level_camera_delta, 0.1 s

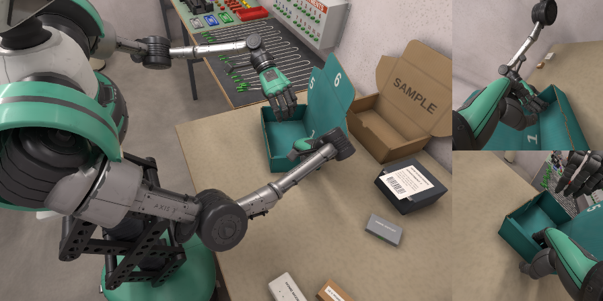R 205 665 490, 2 100 -6, -25 7 97, 28, tips 15 26 124, 21 68 125, 4 68 125, -13 69 122, -28 71 109. L 140 544 596, 33 89 -32, -13 38 92, 31, tips 15 -20 124, 21 -67 125, 4 -67 125, -13 -68 121, -27 -70 109. Base. Camera 693, -3 76 65, 100 4 0

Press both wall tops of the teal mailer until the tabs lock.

R500501500t500500500i500500500m500500500r500501500l500500500 L502504553506491509498t500498500i500499500m500499500r500500500l500499500 B500500500
